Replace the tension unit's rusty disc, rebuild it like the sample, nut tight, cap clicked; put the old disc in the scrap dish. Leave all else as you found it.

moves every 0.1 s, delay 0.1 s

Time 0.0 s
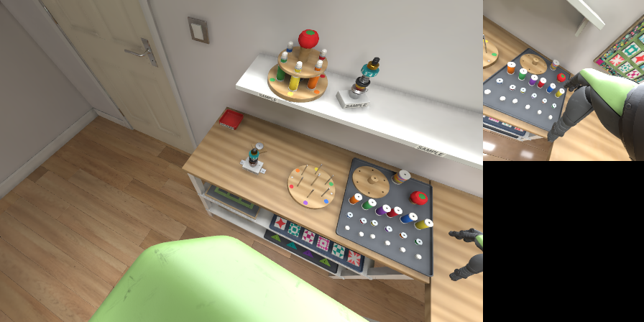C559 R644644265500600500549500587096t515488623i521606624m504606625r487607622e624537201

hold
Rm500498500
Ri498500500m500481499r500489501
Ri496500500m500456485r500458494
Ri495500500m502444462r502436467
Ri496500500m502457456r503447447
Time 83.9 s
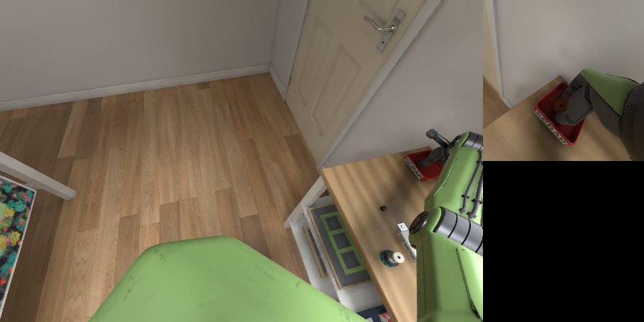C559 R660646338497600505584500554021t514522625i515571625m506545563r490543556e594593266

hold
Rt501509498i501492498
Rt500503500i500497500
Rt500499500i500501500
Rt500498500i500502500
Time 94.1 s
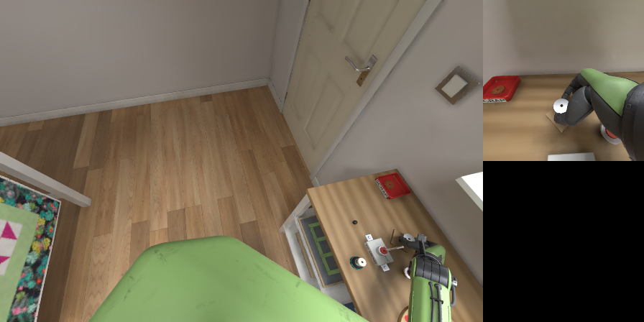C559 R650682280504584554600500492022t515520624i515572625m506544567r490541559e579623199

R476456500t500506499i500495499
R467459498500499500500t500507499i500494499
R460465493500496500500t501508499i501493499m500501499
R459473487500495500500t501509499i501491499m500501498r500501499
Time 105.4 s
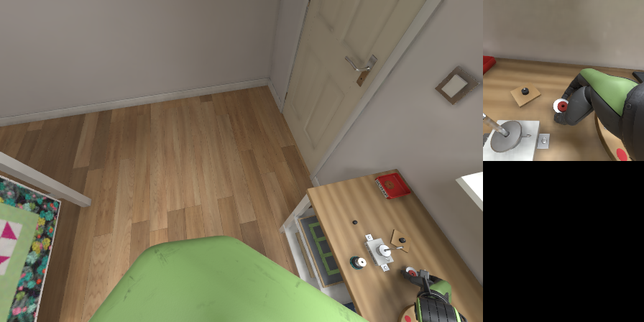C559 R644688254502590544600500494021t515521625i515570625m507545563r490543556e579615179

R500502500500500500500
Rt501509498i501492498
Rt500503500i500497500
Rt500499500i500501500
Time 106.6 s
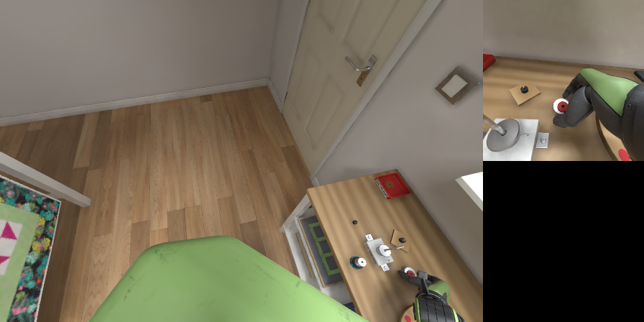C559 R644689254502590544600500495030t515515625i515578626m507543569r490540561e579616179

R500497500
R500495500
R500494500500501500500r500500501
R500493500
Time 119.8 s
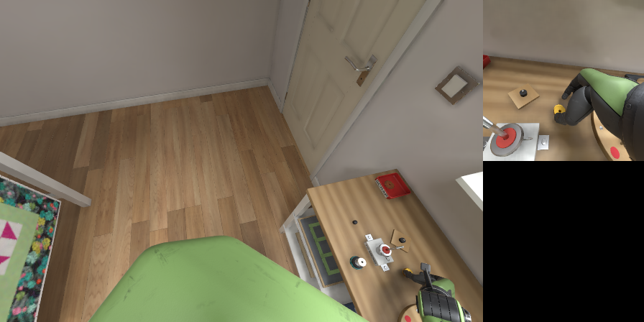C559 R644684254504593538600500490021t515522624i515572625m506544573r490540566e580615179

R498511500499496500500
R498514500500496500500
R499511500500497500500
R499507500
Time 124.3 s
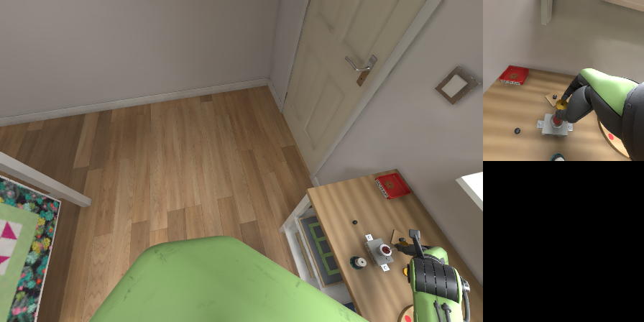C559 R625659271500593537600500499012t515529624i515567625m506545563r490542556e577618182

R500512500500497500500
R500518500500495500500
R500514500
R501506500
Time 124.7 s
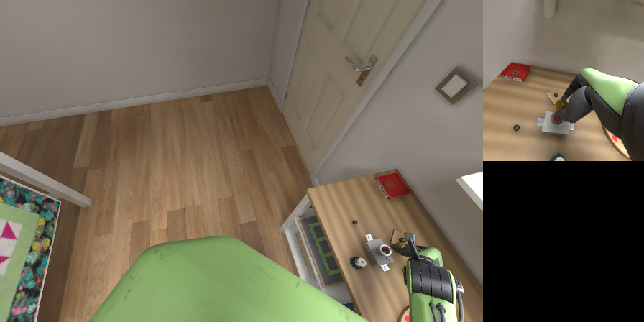C559 R625664271499593537600500503012t515529624i515567625m506545563r490542556e575619182

R500502501
R499501501500499500500
hold
R499501500
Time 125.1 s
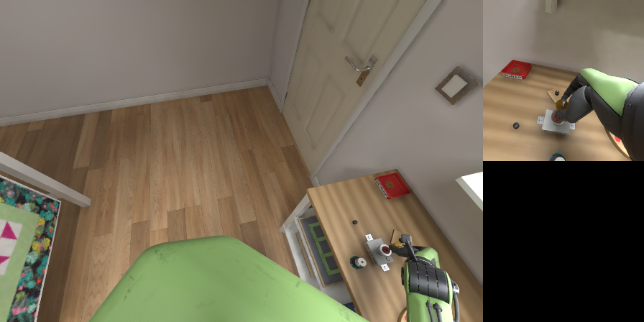C559 R625666272498593537600500504012t515529624i515567625m506545563r490542556e574619182

R500501499
R500503499
R500510499500498500500
R500517500500496500500
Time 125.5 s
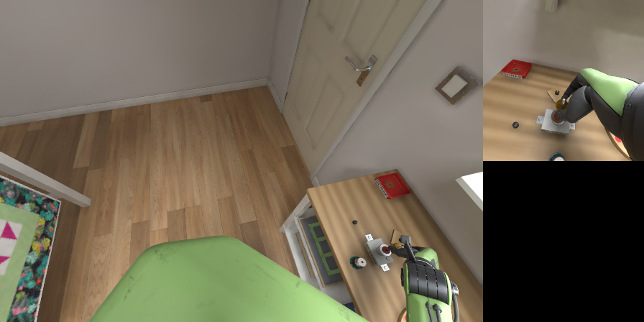C559 R625667271498593537600500505012t515529624i515567625m506545563r490542556e574619182

R501522501500496500500
R501523501500496500500
R500517500500497500500
R500510500500498500500
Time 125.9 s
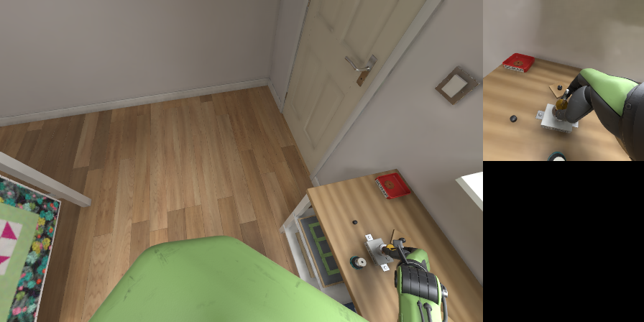C559 R625676271496593537599500511012t515529624i515567625m506545563r490542556e571621184

R500505500
hold
hold
Rt501506498i501495499
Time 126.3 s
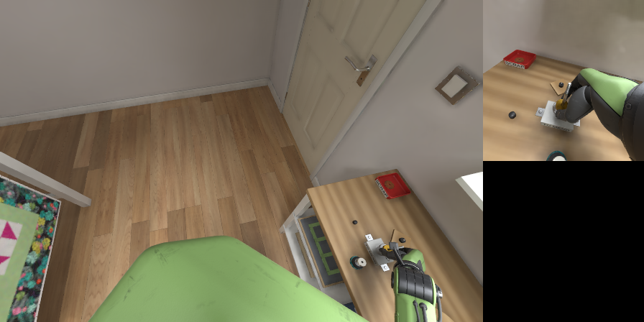C559 R625679271495593537599500512012t515529624i515567625m506545563r490542556e570622184

Rt500499500i500499500
Rt500498500i500501500
Rt500497500i500503500
Rt500497500i500504500
hold
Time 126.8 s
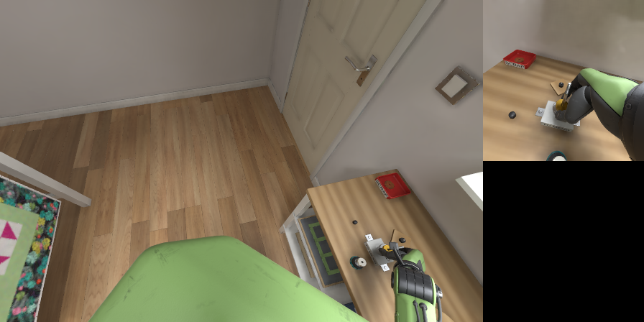C559 R625679271495593537599500512015t515526624i515569625m506545563r490542556e570622184

Rt500496500i500501500m500499504r500499503
Rm500498507r500499505
R499494499501501500500t500492500i500505500m500498508r500498506
R498485496503502500500i500506500m500500506r500499506
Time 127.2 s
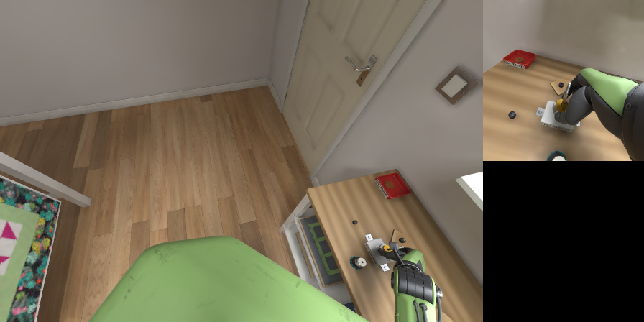C559 R625679271495593537599500512020t515523624i515571625m506544566r490542559e570622184

R492484486505501500500m500501504r500499505
R483491473506496500500m500501503
R471501471507490501500m500500502
R460509481509486502500
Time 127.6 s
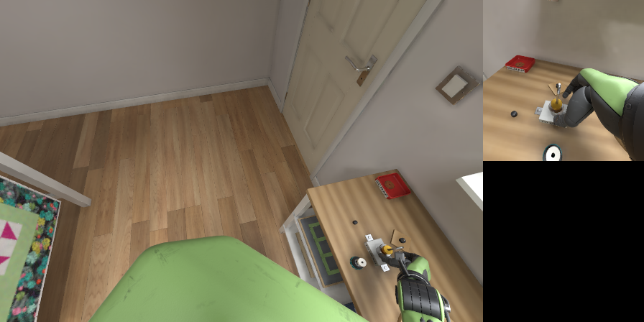C559 R621674265495590543599500513029t515516624i515577625m506544573r490540565e572615173

R460513493508488502500
R470515503506493501500
R481512506504497501500
R492505503
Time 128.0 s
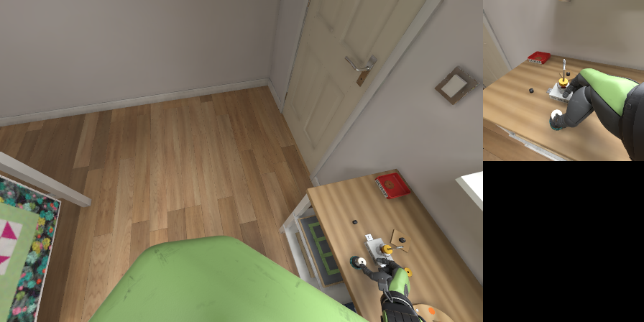C559 R606678261484585551596500530029t515516624i515577625m506544574r490540566e564612165

hold
hold
hold
R499508500
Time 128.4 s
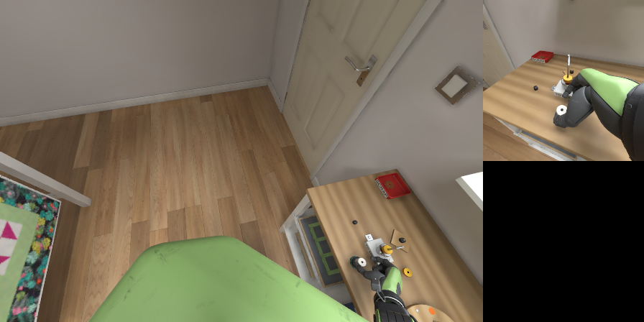C559 R604680262484584552595500530029t515516624i515577625m506544574r490540566e562614165

R499517499
R499518499500501500500
R500516500
R500514500
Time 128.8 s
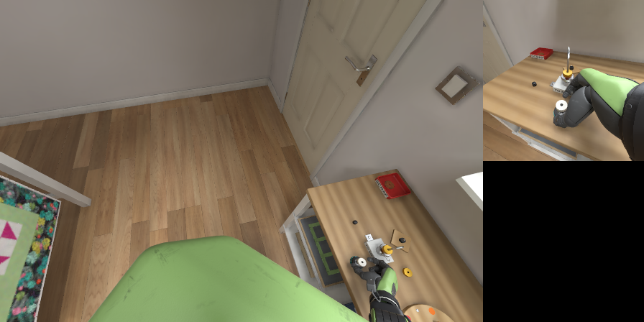C559 R603685261484584552596500530029t515516624i515577625m506544574r490540566e559616167

R500511500
R500507500
R500504500
R500502500
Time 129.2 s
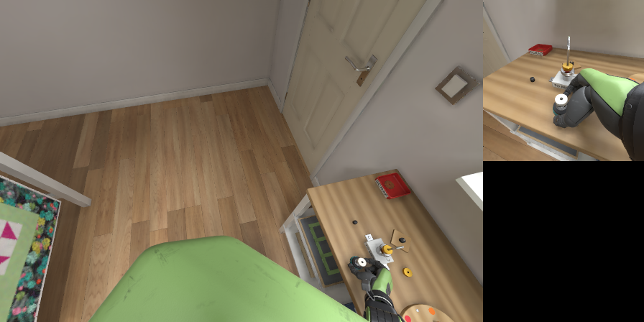C559 R603690261484584552596500529029t515516624i515577625m506544574r490540566e557618170

hold
hold
Rt500505500i500496500
hold
Rt500505500i500496500
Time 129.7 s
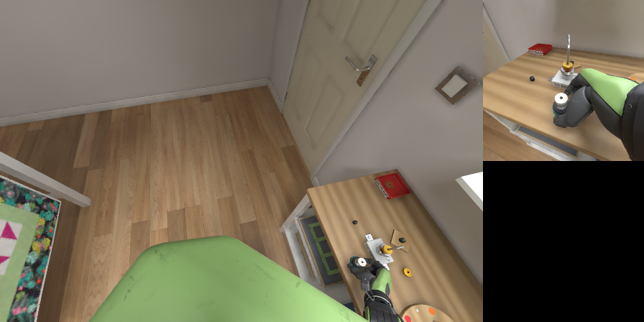C559 R603691261484584552596500529028t515517624i515577625m506544574r490540566e557618170

Rt500504500i500496500
Rt500504500i500496500
Rt500504500i500496500
Rt500501500i500499500
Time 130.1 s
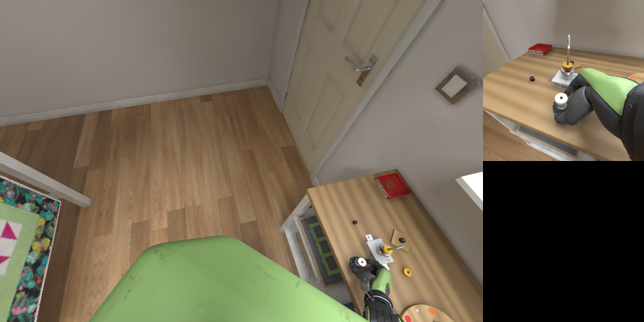C559 R603691262484584552596500529021t515522625i515572625m506543574r490540566e557618170

Rt501505499i501494499m500500499r500500499
Rt501511498i501489498m500500497r500500497
Rt501514497i501486497
Ri501487497m500500497r500500497
R500498500t501515497i502486497m500500497r500500497
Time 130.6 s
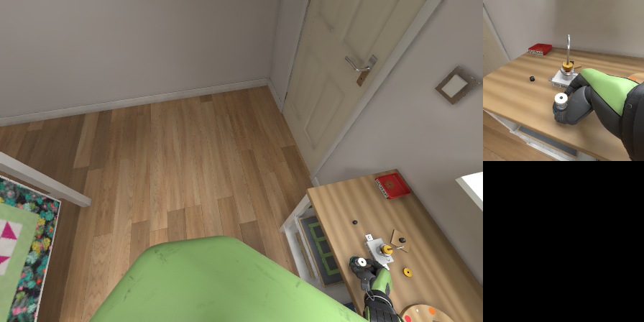C559 R603691261484584552596500529018t515524624i515571625m506544571r490540563e557618170

R500495500m500500497
R499491500m500500497r500500497
R500486500
R502473501i501485497m500500497r500501497
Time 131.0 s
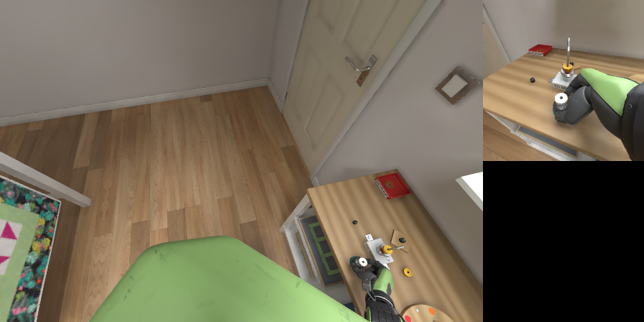C559 R603689262484584552596500529018t515524624i516571625m506544568r490540560e558618169

R505459502
R509453503
R514452505500502500500m500501498r500501498
R520455508500506500500
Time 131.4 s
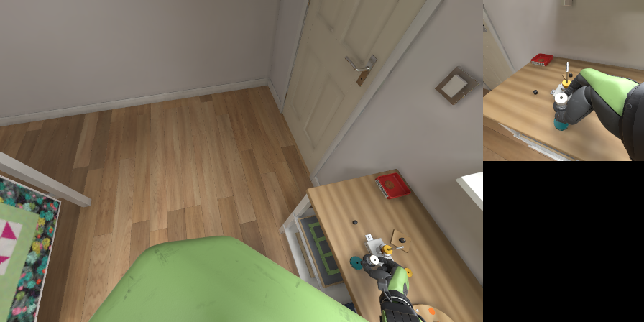C559 R606673262484584552596500529018t515524624i515571625m506544565r490541558e568610163

R524461511500511500500
R526470512500514500500m500501499r499501499
R526480512500516500500
R525494512500513500500
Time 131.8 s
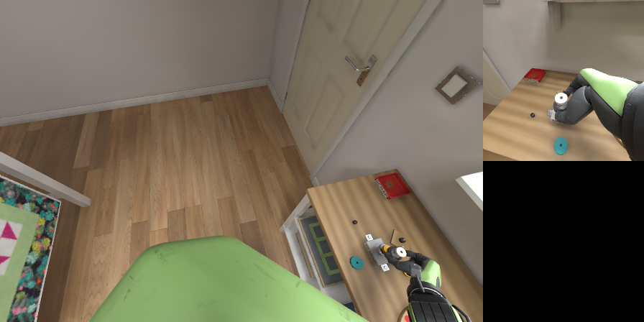C559 R616656266492584554599500515018t515524624i515571625m506545564r490542556e582603165

R522505511500509500500
R514510507
R506510503500500500500
R501506500
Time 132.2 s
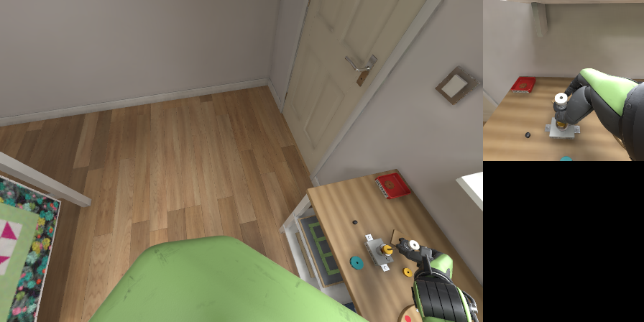C559 R625656270500584554600500500019t515524624i515571626m506545563r489543555e580610172

R500501499500499500500
R500500500
hold
hold
